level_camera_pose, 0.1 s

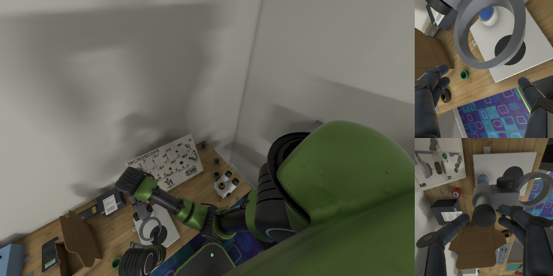R -337 676 253, -15 98 -13, 63 0 -78, 48, tips 0 -33 146, 12 32 146, -12 31 146. L -261 789 78, -51 82 26, 85 52 2, 115, tips 0 67 145, 12 -65 147, -12 -65 147. Base. Camera 1707, 0 73 68, 100 0 0
R416669313485598487563500422048t500500500i500500500m500500500 L435697270449582526585552502115t500500500i500500500m500500500 B500500500

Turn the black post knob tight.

R416669313486598485574500433047i500501500 Lt500501500
